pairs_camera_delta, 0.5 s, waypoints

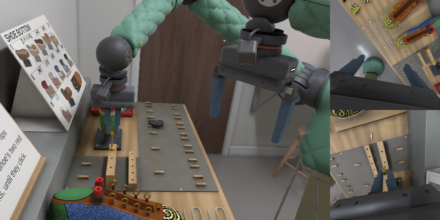R -145 52 814, -9 91 40, -99 -4 -14, 13. L 137 20 511, -9 91 40, -73 -33 59, 110. Camera 524, 10 -91 -40

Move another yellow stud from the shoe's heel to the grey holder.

R: position x=-2 y=+25 z=+9 rotation rx=-0.2 ry=+0.0 rz=+0.1 grip=-13 | L: position x=+1 y=-1 z=+0 rotation rx=+0.0 ry=+0.0 rz=+0.1
